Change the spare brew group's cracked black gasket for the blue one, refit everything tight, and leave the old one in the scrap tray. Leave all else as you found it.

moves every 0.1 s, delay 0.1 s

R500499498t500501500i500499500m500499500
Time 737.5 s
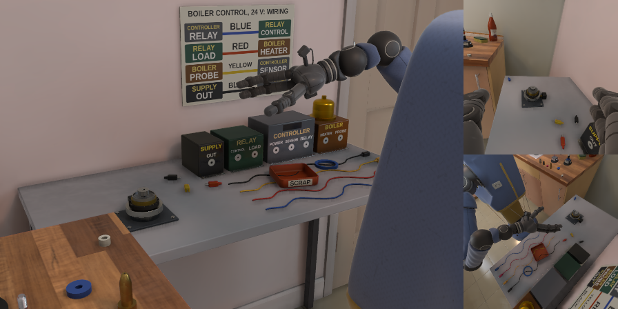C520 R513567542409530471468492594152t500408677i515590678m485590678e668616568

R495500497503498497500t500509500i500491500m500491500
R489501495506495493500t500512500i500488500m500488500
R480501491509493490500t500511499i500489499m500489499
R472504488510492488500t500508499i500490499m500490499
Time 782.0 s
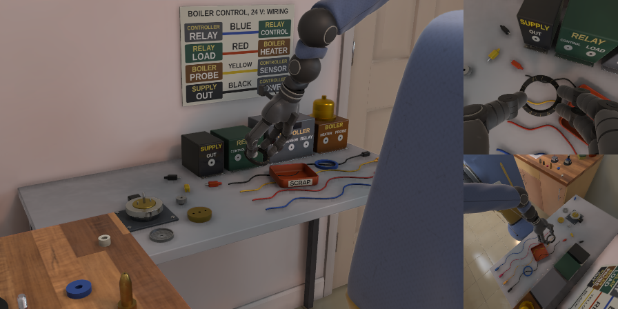C520 R518605559467590529571503571044t500468676i515535678m485535678e632468568

R530499521486505485500e516509506
R530499521486504485500
R529502520487503486500
R524510517489503489500e505523514
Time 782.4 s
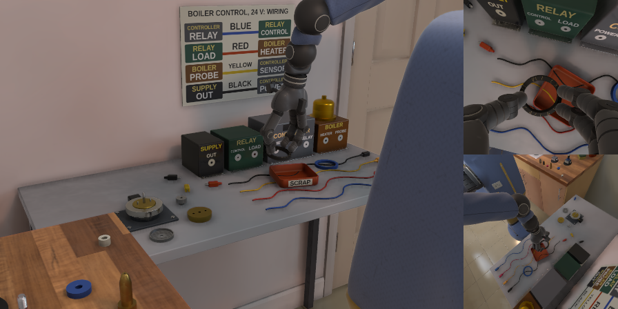C520 R532606568488599512576501566044t500468676i515535678m485535678e640473571

R518518512492502492500e502531517
R510519507496501495500
R503512501
R500504498500500499500
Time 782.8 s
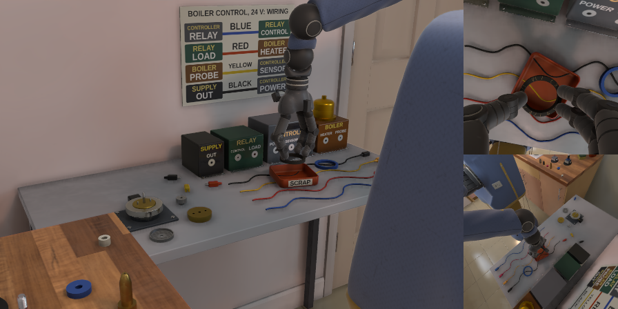C520 R541612574499600500577500563044t500468676i515535678m485535678e641482576

hold
hold
hold
hold
hold
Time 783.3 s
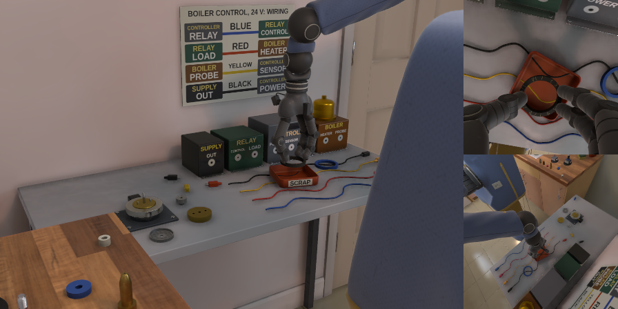C520 R541614574500600500577500563044t500468676i515535678m485535678e641482576

R498498498
hold
hold
hold
R502510502
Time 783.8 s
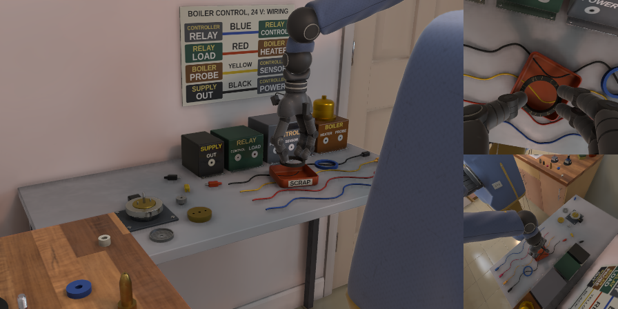C520 R540614574500600500577500563044t500468676i515535678m485535678e640482576

R504521504
R504527504
R502524502
R500518499
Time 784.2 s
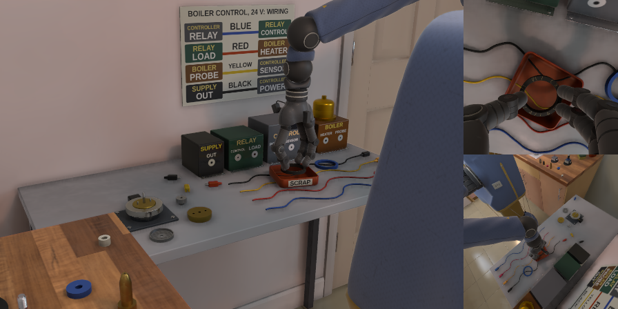C520 R541621575500600500577500563044t500468676i515535678m485535678e640487579

R500510498
R500504498
hold
hold
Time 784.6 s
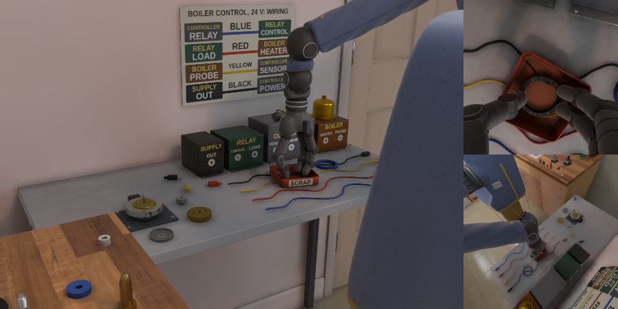C520 R541626575500600500577500563044t500468676i515534678m485535678e639490580

R500500499
R500499499t500518494i500485496m500484496
R500498499t500504499i500495499m500495499
Rt500494501i500503500m500502500
Rt500493501i500504500m500504500
R500497499t500492501i500505500
R500489499i500503500m500504500e502494498
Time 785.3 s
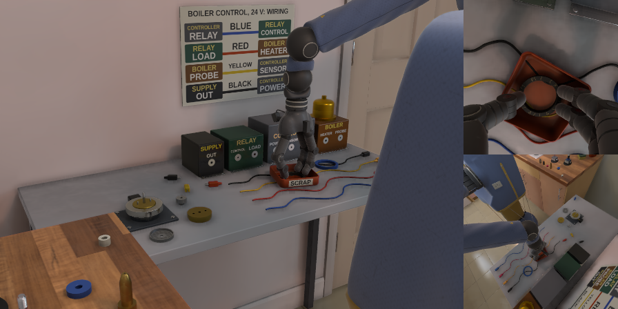C520 R541626575500600500577500563049t500464676i515535678m485535678e639490580

R500479499t500498500e505490496
R504470502500501500500t500501500m500501500e511486494
R510468508500503500500t500501500m500499500e518486493
R521476519500506500500m500499500e526491495
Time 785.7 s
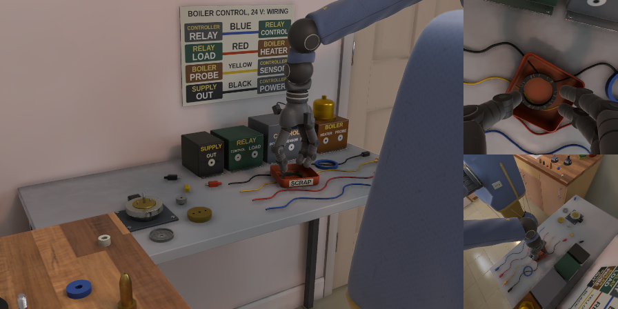C520 R542619576500600500578500563056t500459677i515538678m485539678e641486578

R530487528500508500500e534503500
R536495533500509500500e542521506
R537498533500509500500e540524506
R537500532500509499500
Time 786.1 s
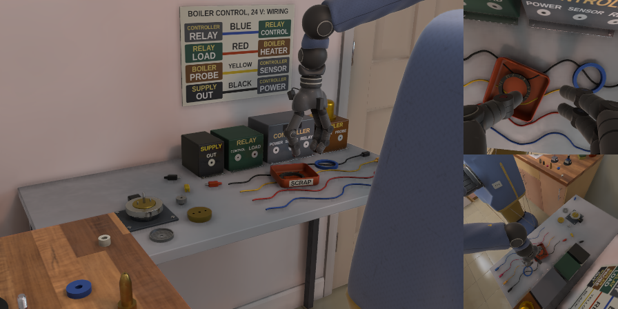C520 R553612587499600500584501555055t500460677i515538678m485538678e656486577

R533500530501508499500
R526506524501506499500
R519512517501504499500
R511513510501503499500
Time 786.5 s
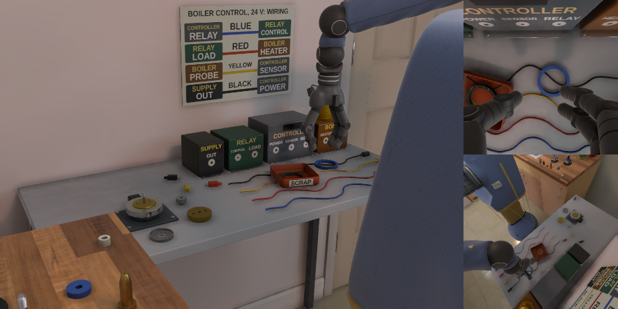C520 R567614600500600500589500545055t500460677i515538678m485538678e669492578

R505510503
R501505499
hold
hold
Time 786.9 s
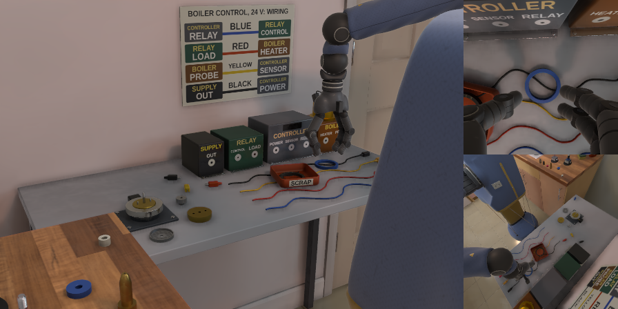C520 R570619603500600500591500542055t500460677i515538678m485538678e670495579

R500508501
R499516504
R499518504
R499514502
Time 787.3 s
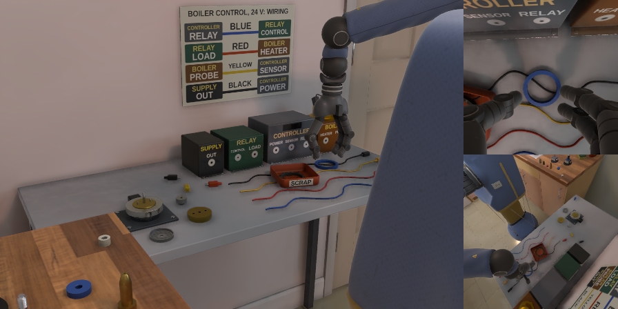C520 R570622603501600500591499542055t500460677i515538678m485538678e669497580

R500510499
R500505498
R500501499e503509502
hold
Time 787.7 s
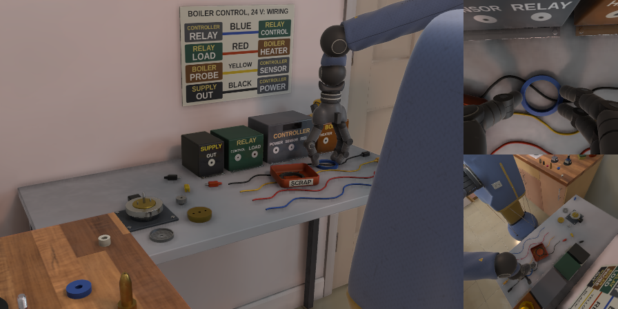C520 R570627604501600500591499542055t500460677i515538678m485538678e668500581

hold
hold
R499501498
hold
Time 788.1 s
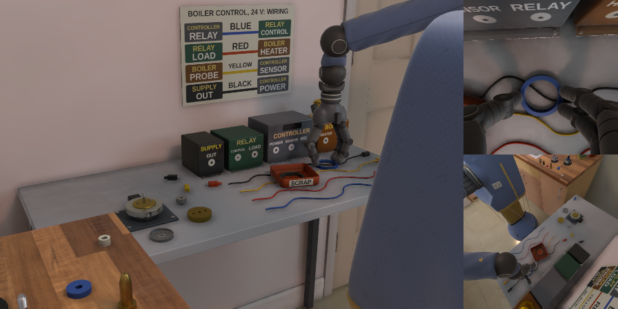C520 R570627604501600500591499542055t500460677i515538678m485538678e669501581

hold
R500502499
Ri500500501
hold
Rt500501500m500501501
Rt500507499i500493500m500494500
Ri500495499m500496500
Rt500515497i500489498m500489498
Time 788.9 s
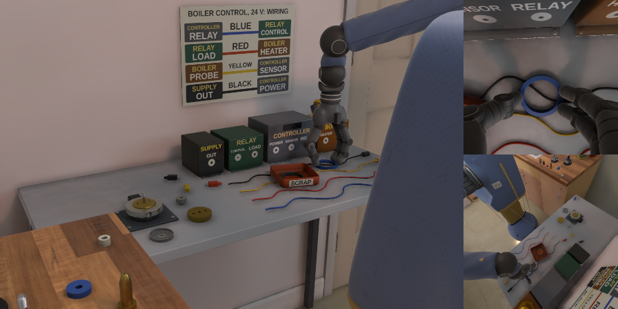C520 R570628604501600501591499542053t500461677i515537678m485537678e669501581

Rt500525492i500480495m500481495
Rt500529490i500476493m500476493
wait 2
R500496498
R500488498
R499474498501500501500
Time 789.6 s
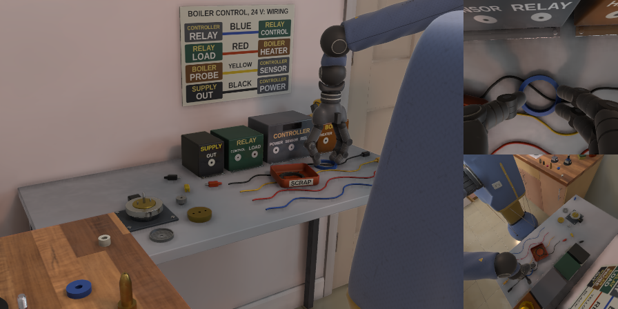C520 R570627604501600500591499542045t500466676i515534678m485534677e669501581

R498461497504499502500
R494454493508497504500e515479489
R487455487512496506500e514479488
R474468478515495507500e505485493
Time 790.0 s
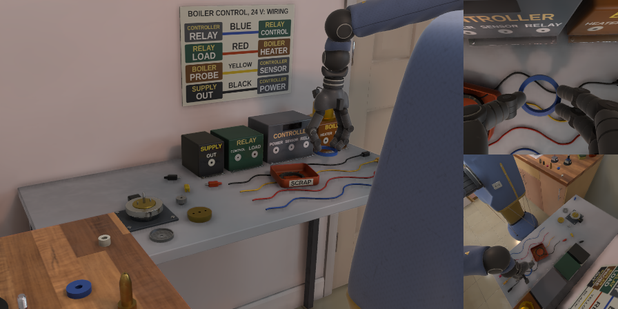C520 R569614603497600506590500544045t500466676i515534678m485534677e674494577

R464484471515494508500e494493499
R459496468515493509500e486497502
R459499467515493510500e482500504
R460500466514493511500e480502505
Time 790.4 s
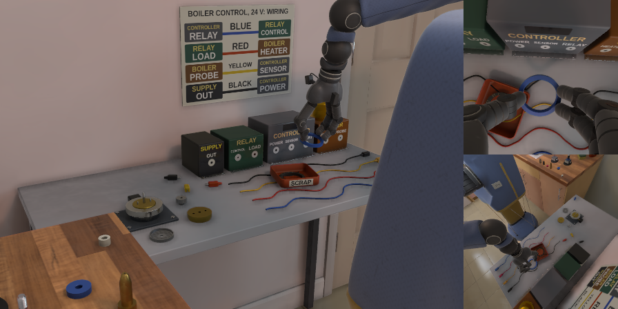C520 R556605593484595527586500551045t500466676i515534678m485534677e671489576

R460500466514493511500e476504507
R460500467513493512500e473506507
R459500467513493513500e470507507
R459500468512492513500e468510507
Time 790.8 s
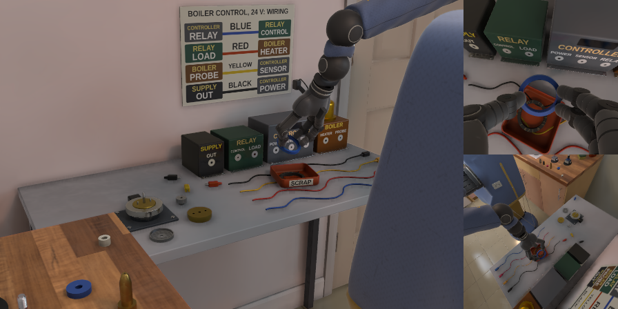C520 R538605580467584543580501560045t500466676i515534678m485534677e659488578

R458501467511492512500e465513508
R457500468508492510500e462511506
R456500467504492506500
R455499467499492502500
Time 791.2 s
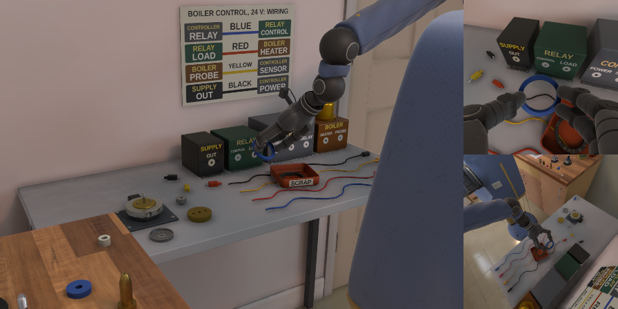C520 R520605567449570550573504569045t500466676i515534678m485534677e642490580

R455498467495492497500e464501498
R456498468492492492500e462494493
R456497469491492489500e460491490
R456497470490492487500e458493489
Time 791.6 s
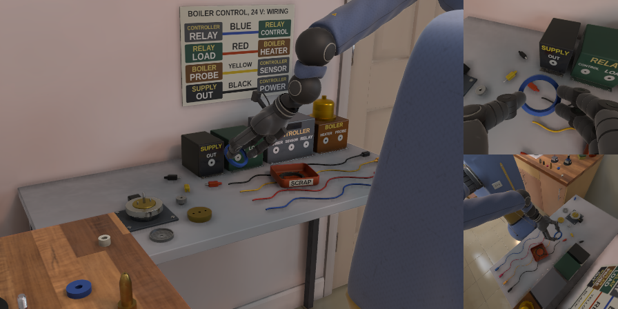C520 R501606553447575540565506576045t500466676i515534678m485534677e623488578

R457497470489493486500e455494487
R457497470489493485500
R456497470491493485500
R456497470492493485500
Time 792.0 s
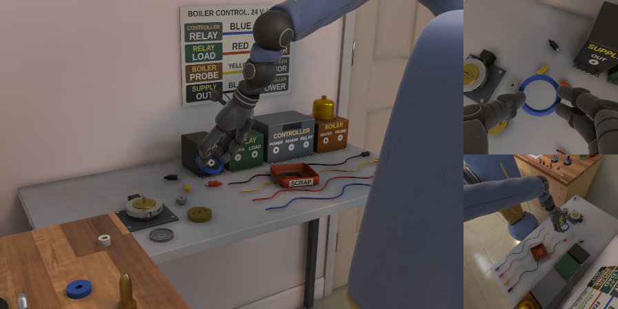C520 R483605540461589523558505582045t500466676i515534678m485534677e602485572

R456498469492493484500
R456498470492493484500e437502468
R456498470493494485500e435502462
R457498470494495486500
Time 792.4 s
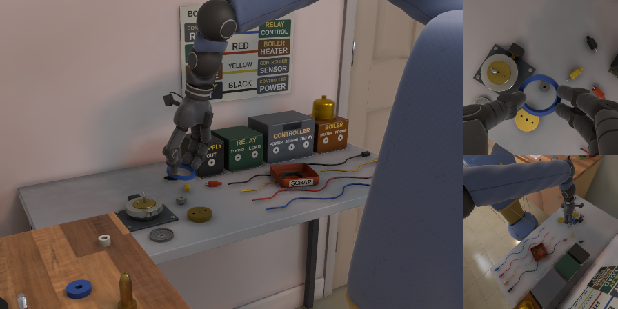C520 R465606528481598509550502587045t500466676i515534678m485534677e577485560

R459500471495496488500
R466504476497497492500
R476507482499499496500
R487508489
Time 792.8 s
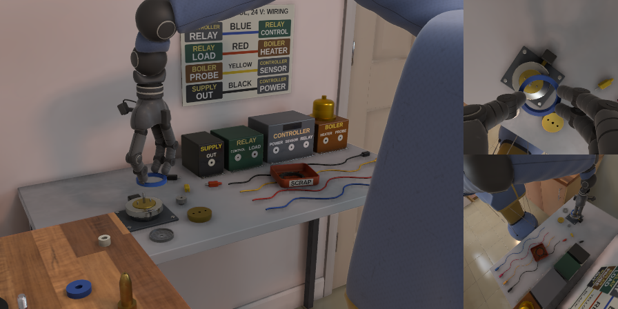C520 R449606516499600500545500589045t500466676i515534678m485534677e553487544

R495507495
R499504499
hold
R501499499
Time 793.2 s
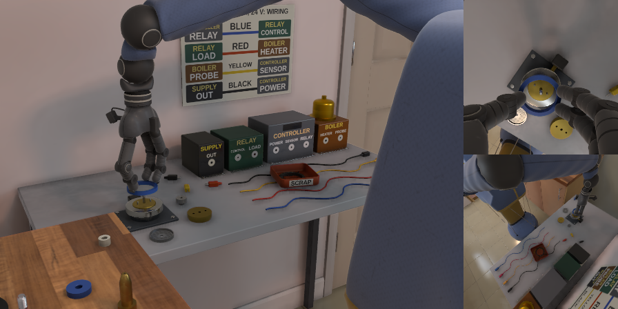C520 R445610513500600500545500589045t500466676i515534678m485534677e548490540

hold
hold
hold
hold
R501499500500500499500
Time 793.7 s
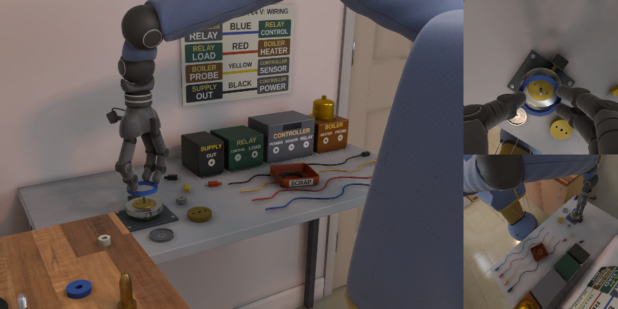C520 R445610513499600500545500589045t500466676i515534678m485534677e548490541

hold
R501499499
hold
hold
R501507500
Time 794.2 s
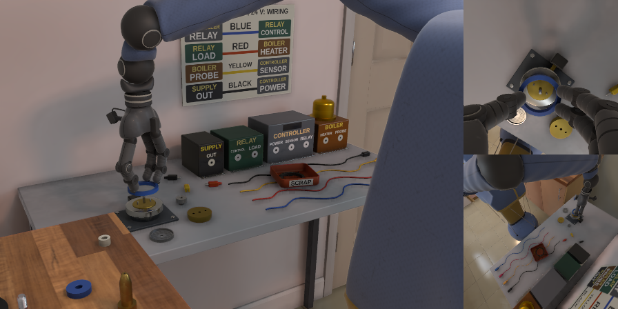C520 R446610513500600500545500589045t500466676i515534678m485534677e548490540

R501515500
R501518500
R500515500
R501511499
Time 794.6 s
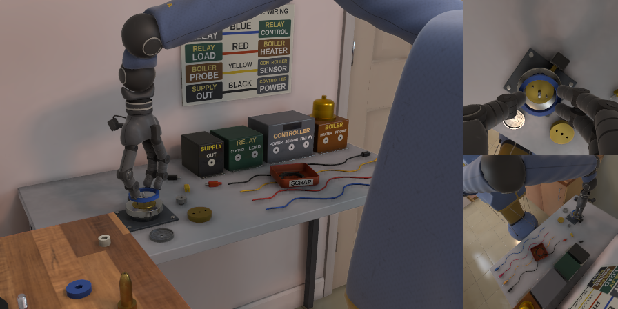C520 R446615514500600500545500589045t500466676i515534678m485534677e547493541

R501507499
R500504499
R500503499
R500505499
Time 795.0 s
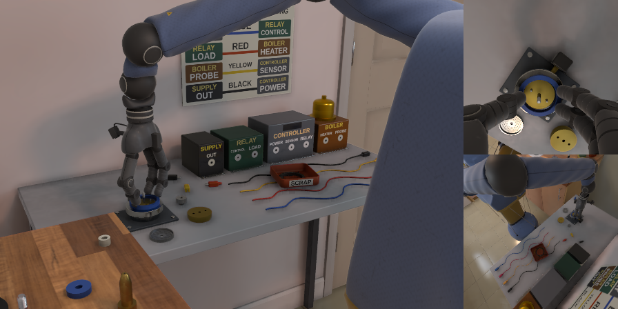C520 R446619514500600500545500589045t500466676i515534678m485534677e546495542

R501507499
R501509499
R501511499
R501513499
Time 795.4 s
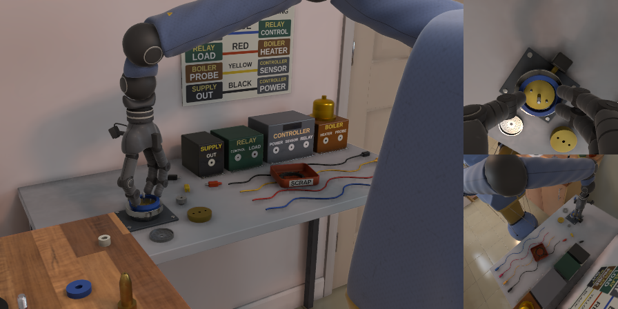C520 R446619514500600500545500589045t500466676i515534678m485534677e546495542

R500514499
R500515499
hold
hold
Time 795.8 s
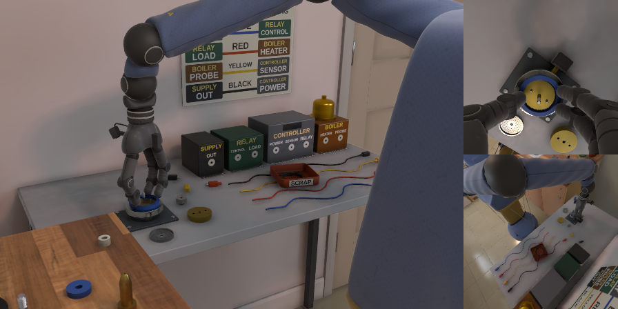C520 R446619514499600500545501589045t500466676i515534678m485534677e546496542

R501511499
R501507499
R501503499
R501500499
R500498498
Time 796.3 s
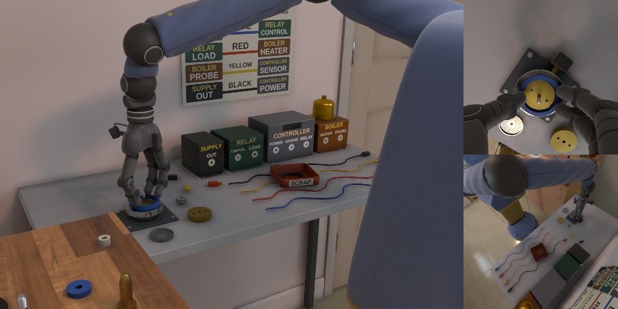C520 R446619514500600500545501589045t500466676i515534678m485534678e547496542

hold
hold
R501498499t500525491i500479494m500479494
R501499499t500513496i500489497m500489497
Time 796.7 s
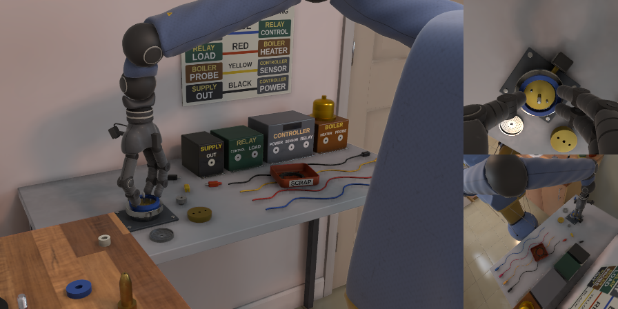C520 R446619514500600500545500589045t500466676i515534678m485534678e546495542

Rt500499500i500500499m500500499
Rt500494501i500504500m500504500
Rt500493501i500505500m500505500
R500498499t500493501
R500490499t500494501i500502501m500502501
R503481499
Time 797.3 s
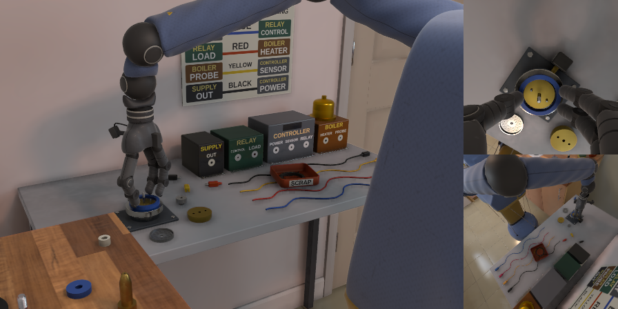C520 R446618514500600500545500589054t500461676i515538678m485538678e546495542

R517477499t500501500
R532480499
R544487499
R548495499
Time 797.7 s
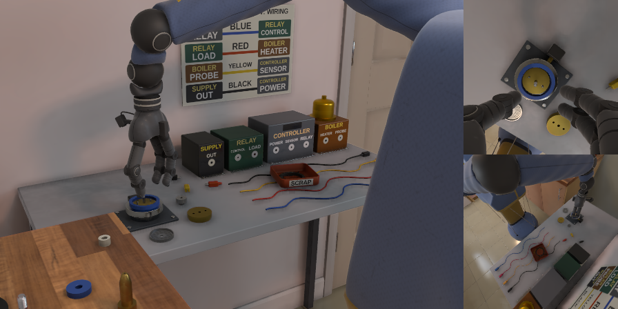C520 R453611514500600501545500589057t500459677i515538678m485539678e553489545

R549502499
R545506498
R534513498
R522519498e510508511
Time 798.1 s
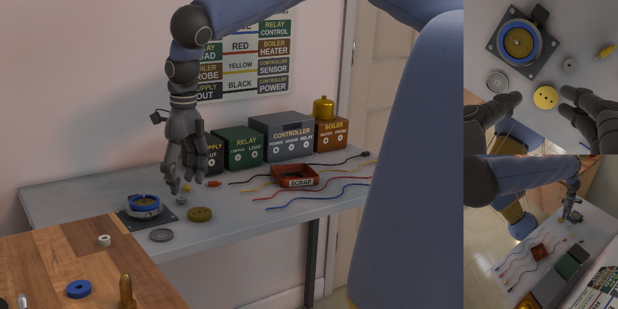C520 R472610514499600501545500589056t500460677i515538678m485539678e567487555

R511518499e502510506
R504513499e499509504
R501507499
hold
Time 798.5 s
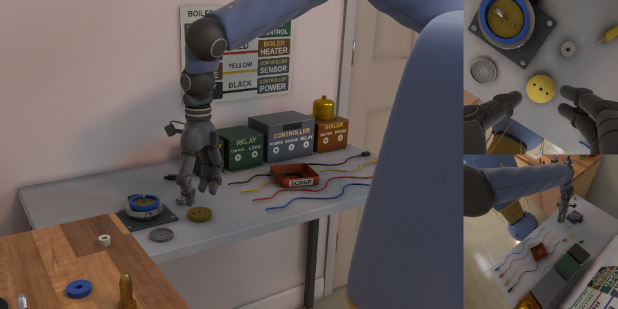C520 R479618514500600500545500589056t500460677i515538678m485539678e570490559

hold
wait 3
R499499498
hold
hold
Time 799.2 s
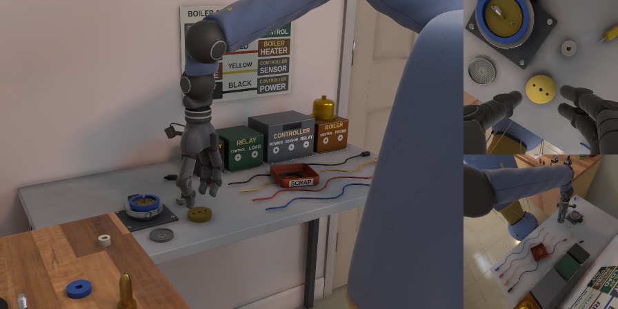C520 R479618513500600500545500589056t500460677i515538678m485539678e570490559

hold
R499508499t500505500i500494500m500494500
R499515499
R499517499t500505500i500494500m500494500
R499513499t500504499i500497499m500497499
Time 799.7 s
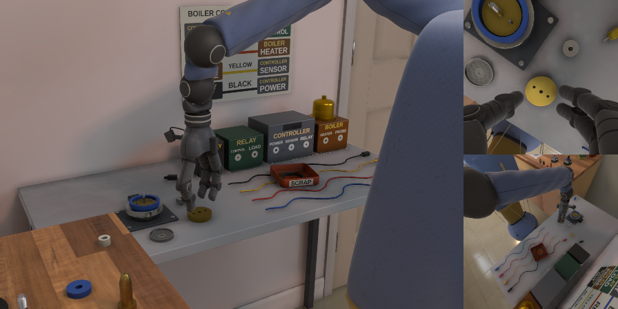C520 R478622513500600500545500589049t500463677i515535678m485535678e568492559

R500509499t500510497i500492498m500492498
R500505499t500501500i500499500m500499500
R500502499
Ri500503501m500503501
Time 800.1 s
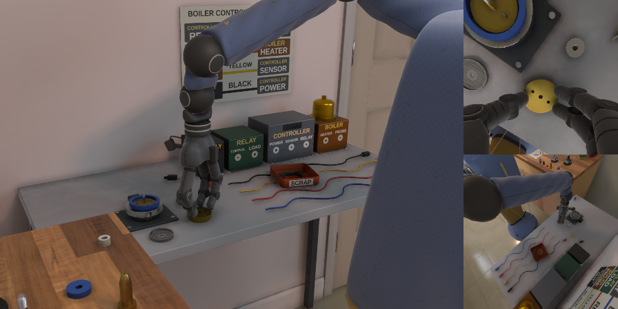C520 R478626514500600500545500589035t500471675i515529677m485529677e567495559

hold
Rt500498501
Rt500503501i500496500m500496500
Rt500511500i500488500m500488500
Rt500504499i500496499m500496499
Rt500515495i500488497m500488497
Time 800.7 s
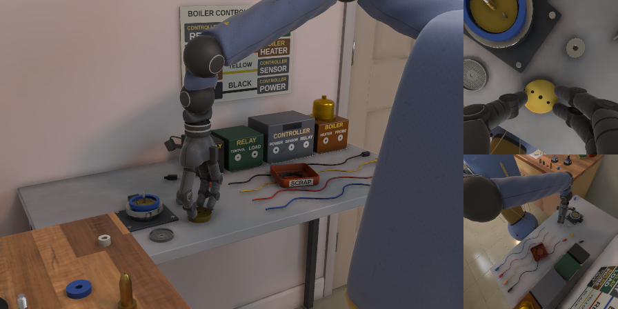C520 R478626514500600500545500589035t500470677i515528678m485528678e567495560

Rt500523490i500482493m500482493
Rt500527489i500479493m500479493
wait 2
R500495499
R500487499
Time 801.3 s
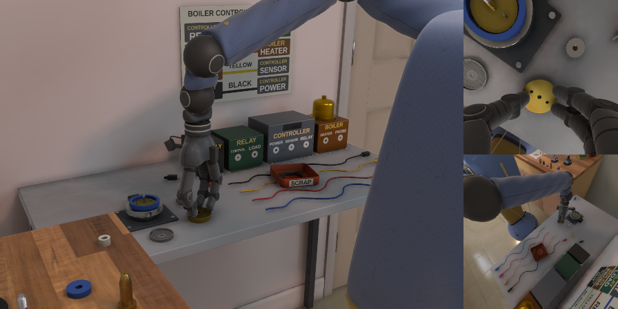C520 R478626514500600500545500589033t500472676i515527678m485527678e567495560

R499474499
R498465498
R491458498
R483460499
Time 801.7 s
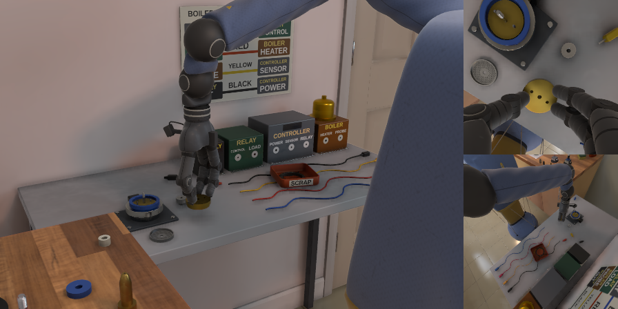C520 R478615513500600500545500589033t500472676i515527678m485527678e570490558

R468471499
R458486499
R453495500e466503475
R454498500e466505475
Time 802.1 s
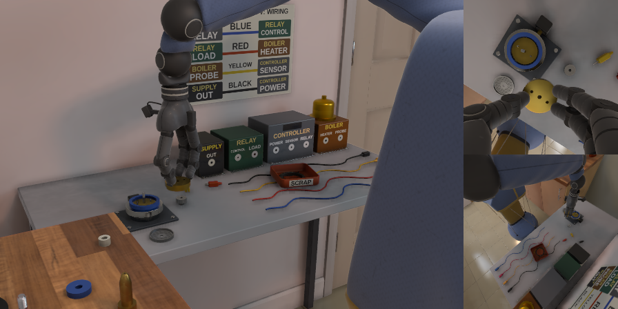C520 R464606514501600500545500589033t500472676i515527678m485527678e563485551

R459499499e470507478
R466500499
R478503500
R488505500
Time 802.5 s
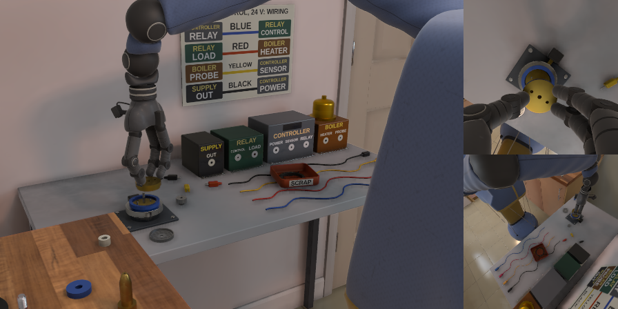C520 R447606514501600500545500589033t500472676i515527678m485527678e551487541

hold
R500500499500499501500
hold
hold
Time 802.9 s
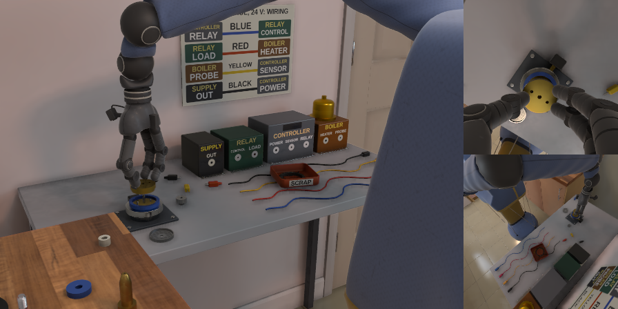C520 R446608514500600500544500590033t500472676i515527678m485527678e548488540

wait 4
R501498499
hold
hold
hold
R500500499500501500500
R500502499
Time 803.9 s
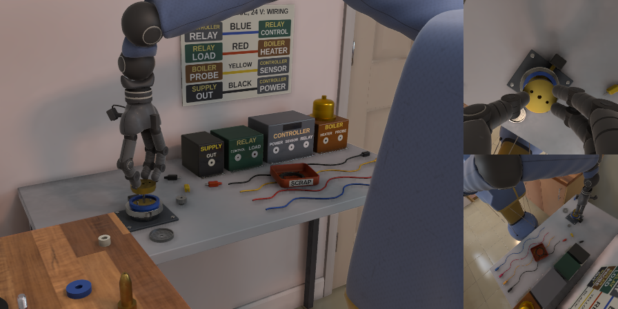C520 R446608514500600500544500590033t500472676i515527678m485527678e548488540

R500504499
R501504499
R501506499
R501507500
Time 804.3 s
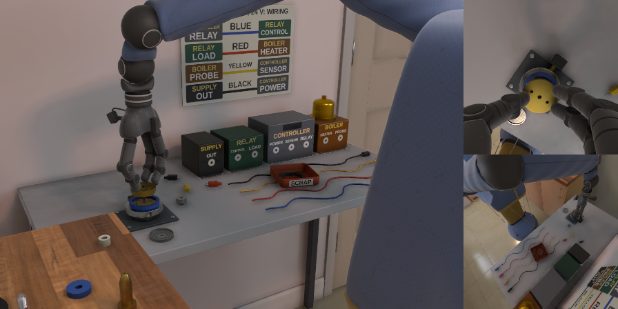C520 R446610514500600500545500589033t500472676i515527678m485527678e548490541

R500508499
R500508499
R500509499
R501508500
